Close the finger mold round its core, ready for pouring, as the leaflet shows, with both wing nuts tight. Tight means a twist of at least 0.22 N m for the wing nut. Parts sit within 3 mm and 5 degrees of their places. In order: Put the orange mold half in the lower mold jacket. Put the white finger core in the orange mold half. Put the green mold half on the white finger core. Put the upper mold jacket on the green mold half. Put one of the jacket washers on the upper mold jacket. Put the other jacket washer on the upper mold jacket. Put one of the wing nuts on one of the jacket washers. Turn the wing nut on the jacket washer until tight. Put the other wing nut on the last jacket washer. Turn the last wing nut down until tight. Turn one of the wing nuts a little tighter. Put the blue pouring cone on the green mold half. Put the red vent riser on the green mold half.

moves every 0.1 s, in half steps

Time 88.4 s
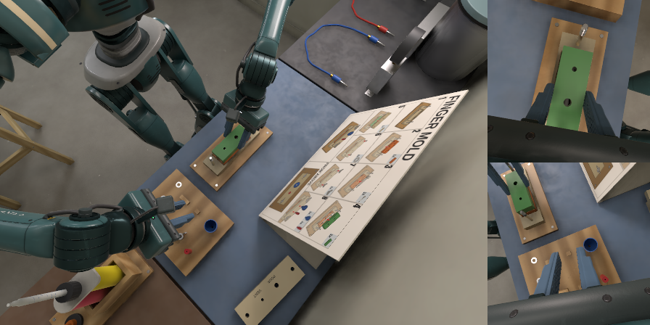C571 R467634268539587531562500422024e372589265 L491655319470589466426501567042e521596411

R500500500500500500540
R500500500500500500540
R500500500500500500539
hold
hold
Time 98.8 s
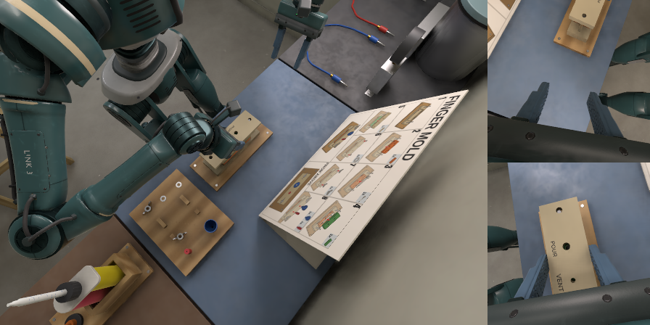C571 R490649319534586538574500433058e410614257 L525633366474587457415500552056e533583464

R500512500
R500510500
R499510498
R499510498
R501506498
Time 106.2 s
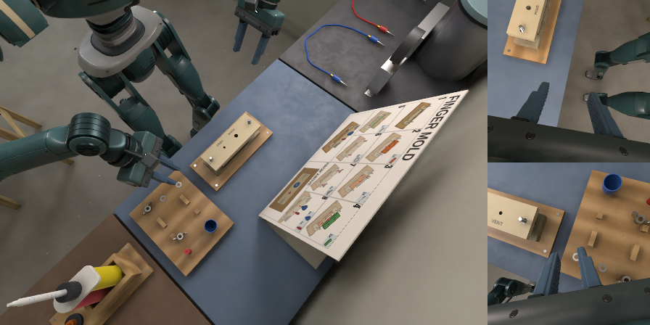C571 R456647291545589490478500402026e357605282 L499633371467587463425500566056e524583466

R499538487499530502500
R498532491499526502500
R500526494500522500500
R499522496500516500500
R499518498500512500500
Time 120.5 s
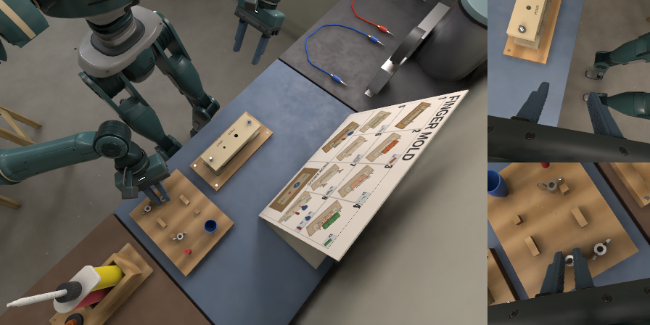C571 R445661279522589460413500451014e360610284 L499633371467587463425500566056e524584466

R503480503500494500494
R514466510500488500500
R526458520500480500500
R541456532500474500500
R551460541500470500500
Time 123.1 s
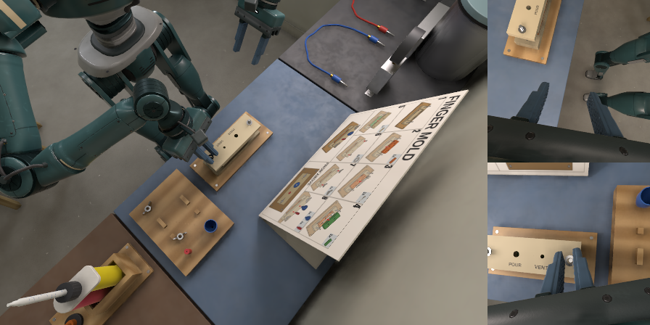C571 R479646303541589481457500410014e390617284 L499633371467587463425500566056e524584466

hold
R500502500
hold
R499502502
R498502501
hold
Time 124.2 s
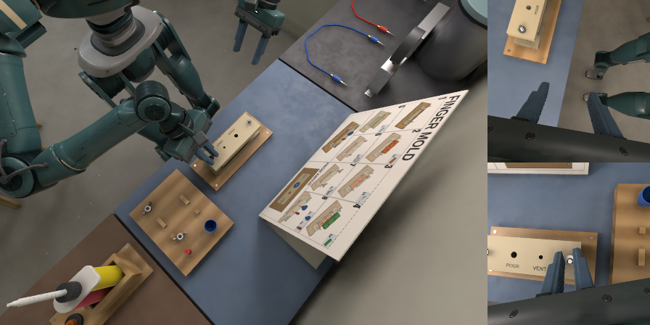C571 R478648303541589481457500410014e389618284 L499633371467587463425500566056e524584466

R502508501
R502508501
R502510501
R502508501
R502506501
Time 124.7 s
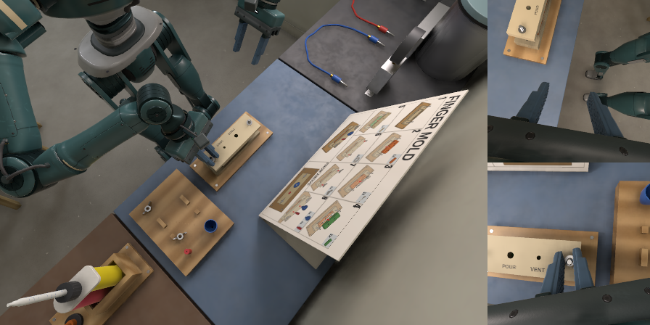C571 R479650303541589481457500410014e389618285 L499633371467587463425500567056e524584466

hold
hold
R502500501500500500512
hold
hold
hold
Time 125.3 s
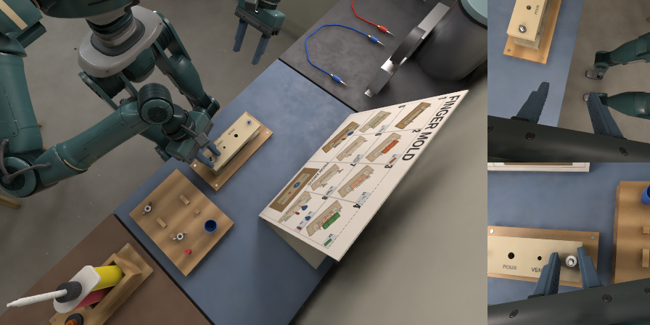C571 R479650303541589480457500410026e389618285 L499633371467587463425500566056e524584467

R498496499
R497480497500504500500
R486464490500512500500
R463464471500530500500
R439474451500548500500
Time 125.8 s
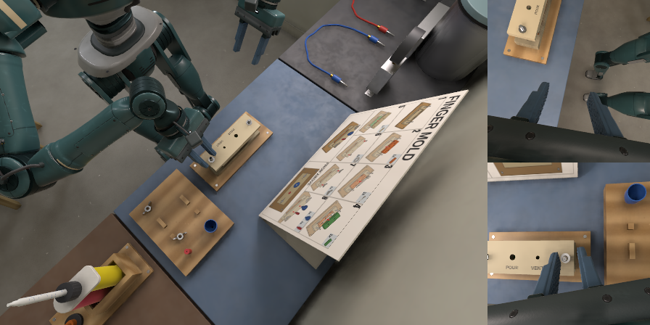C571 R475644300539589476447500415026e388616284 L499633371467587463425500566056e524584467

R423488443500556500500
R418500439499560502500
R416510437499562502500
R416516437499562502500
R419522441499560502500
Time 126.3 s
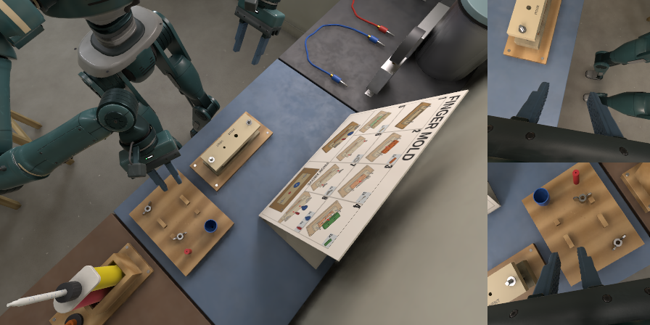C571 R453644283520589459410500457026e373613282 L499633371467587463425500567056e524584467

R426526448498554501500
R437528457498548501500
R450530465500540500500
R463530475500532500500
R475524485500522500500
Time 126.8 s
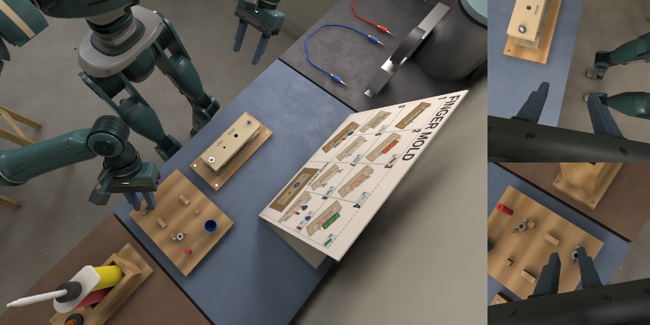C571 R437652272501589454400500498026e363612284 L499633371467587463425500566056e524584467

R489514495499510502500
R499504498499504502500
hold
hold
R499516502
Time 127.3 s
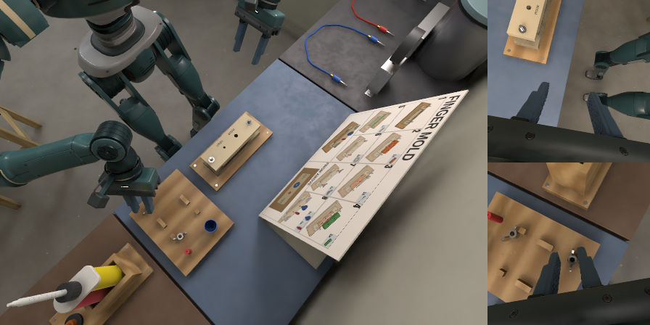C571 R436654271498589454400500503026e363613284 L499633371467587463425500566056e524584467

R499530502
R498532501
R498522499
R500512500
hold
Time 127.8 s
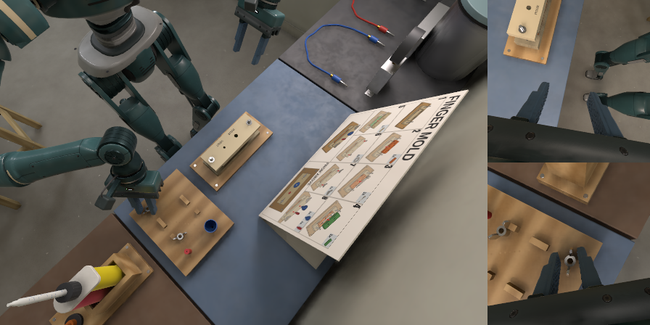C571 R436660272498589454400500503026e362614285 L499633371467587463425500567056e524584466

hold
hold
R500500500501500498482
hold
R500500500500500500500
hold
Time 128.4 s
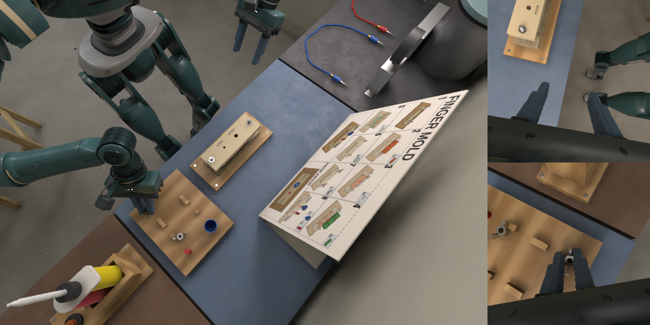C571 R436660272499589455400500503014e362614285 L499633371467587463425500567056e524584466

R504492501500498500500
R507478506500494500500
R516468515500486500500
R531466530500476500500
R548468545500470500500e534498489
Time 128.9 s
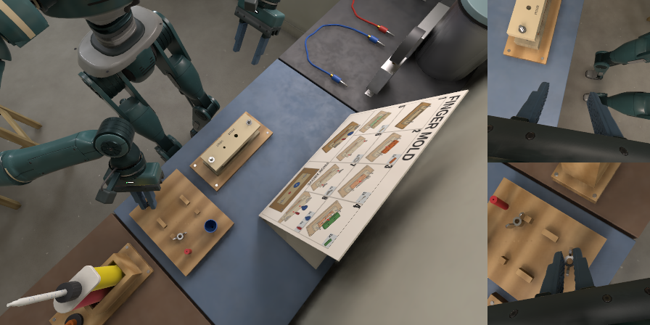C571 R440654275504589455400500492014e365614284 L499633371467587463425500567056e524584466

R554474551500466500500e544492485
R557478554500464500500e548492487
R559482556502462501500e551494490
R559484556502462501500e552500494
R560486559501464498500e552506498
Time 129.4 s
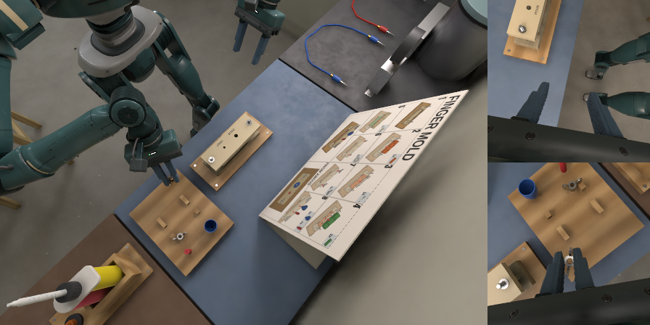C571 R455648290518589458409500459014e378613281 L499633371467587463425500566056e524583466

R560488559501464498500e555496497
R558490558500462500500e557492498
R558490558502462501500
R560492559502464499500
R560492559501464498500
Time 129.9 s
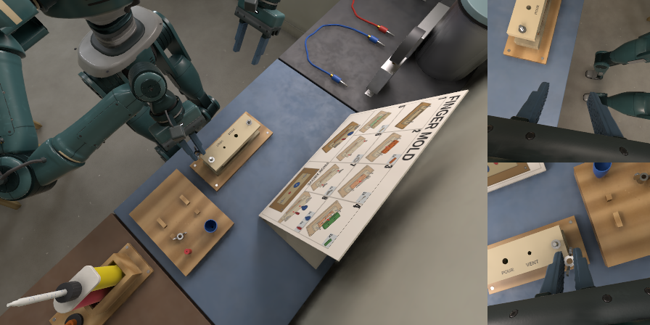C571 R471646307531589468428500431014e394613282 L499633371467587463425500566056e524584466

R558492560500464500500
R558492560500464500500
R558496560501464498500
R556496560501464498500
R554496557501464498500
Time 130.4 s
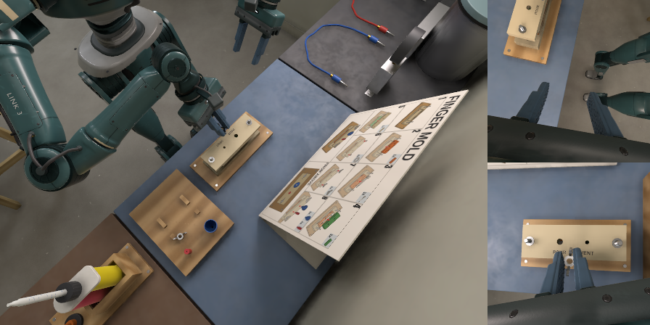C571 R487644323541589480456500410014e409614287 L499633371467587463425500566056e524584466

R550498552502468501500
R541500545502472501500
R533500537501478498500
R527502529501482498500
R517502520500488500500
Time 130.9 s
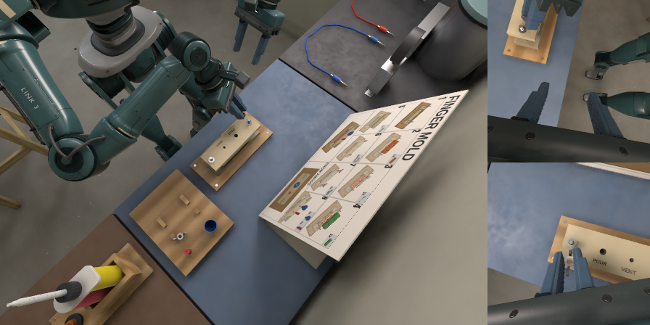C571 R498644335544589491479500402014e418613292 L499633371467587463425500567056e524584466

R508500509
hold
hold
hold
R501500498
R504500495
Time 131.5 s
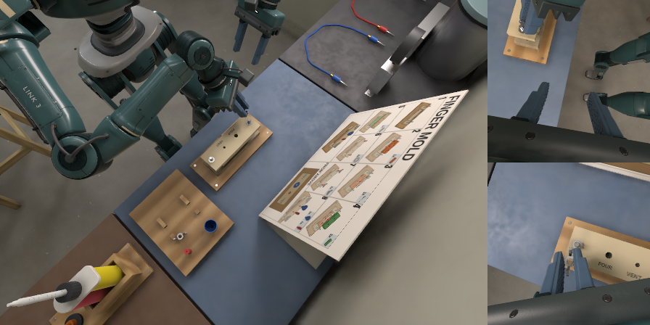C571 R499644335544589491481500402014e419613292 L499633371467587463425500567056e524584466

R509502492
R509502490
R509500492
R507500491
R509500492
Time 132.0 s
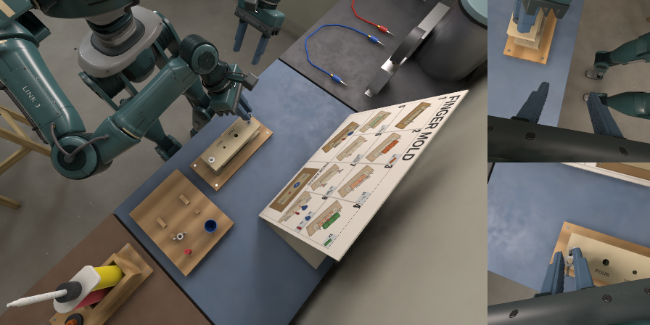C571 R501644333544589491481500402014e420612292 L499633371467587463425500566056e524584467

R509500492
R506502493
R506502493
R507504491
R506504493
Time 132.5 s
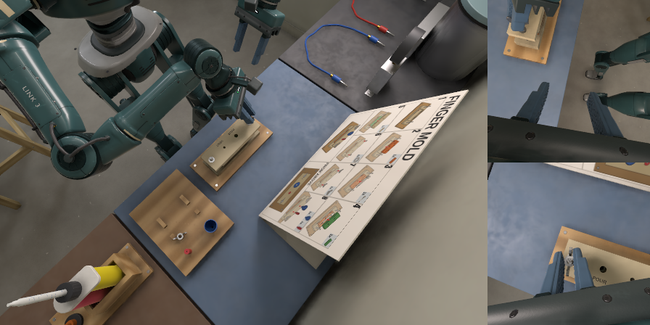C571 R503645331544589491481500402014e420612292 L499633371467587463425500566056e524584467

R502506499
R500508500
R500508500
R500506500
R500506500
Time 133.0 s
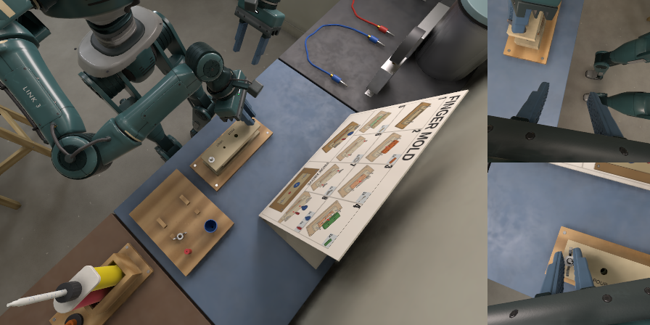C571 R503647331544589491481500402014e419613292 L499633371467587463425500566056e524584466

R500506500
R500506500
R500506500
R501506498
hold
R500500500
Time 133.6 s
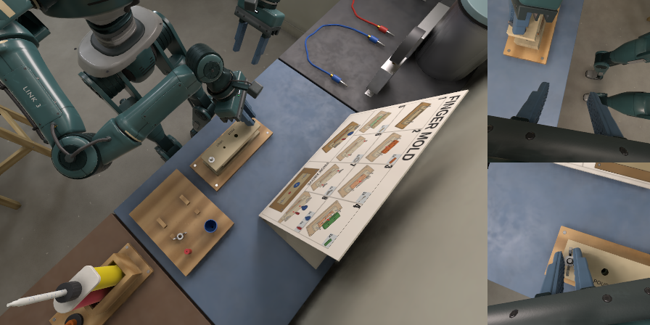C571 R503648331544589491481500402014e419613292 L499633371467587463425500566056e524584466

hold
hold
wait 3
R501500498500500500530
hold
hold
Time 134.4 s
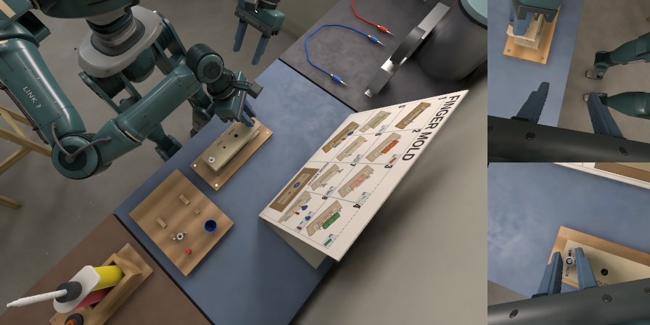C571 R503648331544589491481500402024e419613292 L499633371467587463425500567056e524584466

R500500500
hold
hold
R500500500503500505500
R498500501505502518500
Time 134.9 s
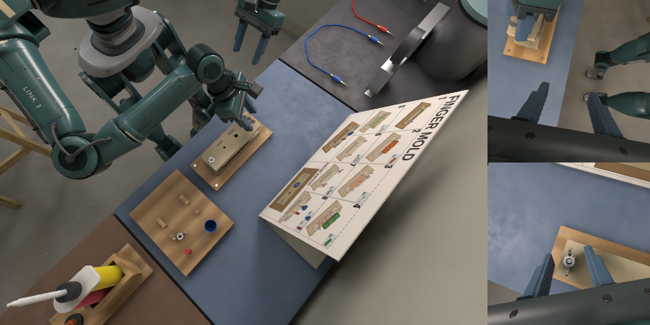C571 R503648331543590492481500402044e420613292 L499633371467587463425500567056e524584466

R495498503506504529500
R495498503508504531500
R495498503508504531500
R495498503508504531500
R495496503508504531500
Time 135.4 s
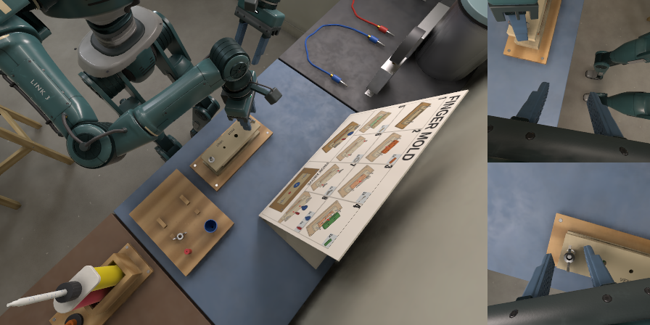C571 R502648331516599497477501403044e429609297 L499633371467587463425500566056e524584466

R495496503507502527500
R498496501507502521500e524480511
R498498501503502511500
R500498500
hold
